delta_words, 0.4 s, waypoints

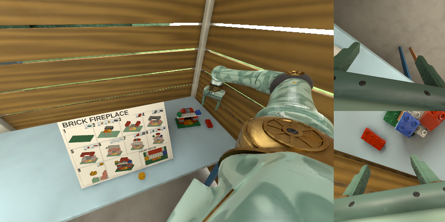R 279 441 578, 0 100 0, -80 -1 60, 80. L -382 299 -133, 0 100 0, -66 0 -75, 110. Base. Head -48 40. Camera 1307, 0 64 76, 100 0 0

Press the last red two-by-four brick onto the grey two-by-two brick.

R right 12 down 28 near 44 cw 29 L right 0 B500500500
